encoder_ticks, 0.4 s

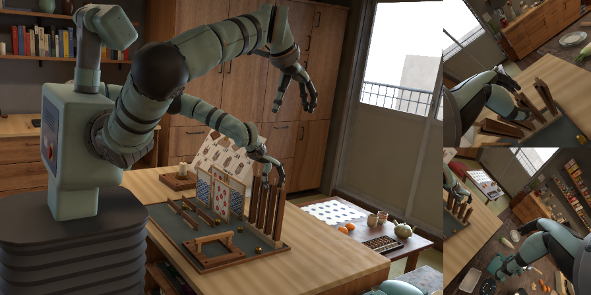R joints 36 128 -8 104 145 -83 42, 380 -408 524, 0 0 -100, 100 0 0, 81, tips 13 -10 103, 18 89 104, 3 89 105. L joints 98 9 -92 56 83 -59 102, 589 -142 208, 0 -26 -97, -100 0 0, 44, tips 13 -11 104, 18 -68 105, 3 -68 105. Torso joints 305. Base. Camera -240 -1074 664, 53 81 -27, 85 -53 8
2461,3508,1957,3234,3697,1107,2524,81,13,-10,103,18,89,104,3,89,105,3168,2154,1003,2686,2992,1373,3208,44,13,-11,104,18,-68,105,3,-68,105,305,0,0,2048

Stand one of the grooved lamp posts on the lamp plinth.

2461,3508,1957,3235,3697,1107,2524,81,13,-10,103,18,89,104,3,89,105,3158,2147,998,2680,2978,1382,3213,33,13,-16,104,18,-63,105,3,-63,105,305,0,0,2048
